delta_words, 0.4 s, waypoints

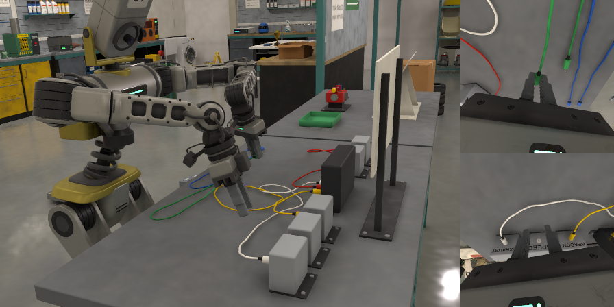R 13 395 923, 33 94 -8, 23 0 97, 30. L 64 421 1400, 26 94 22, -64 0 77, 12. Base. Camera 491, -1 29 96, 100 4 0

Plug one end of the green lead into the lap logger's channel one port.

R left 39 away 78 ccw 22 L right 65 up 7 near 57 cw 25 close 12 B500500500
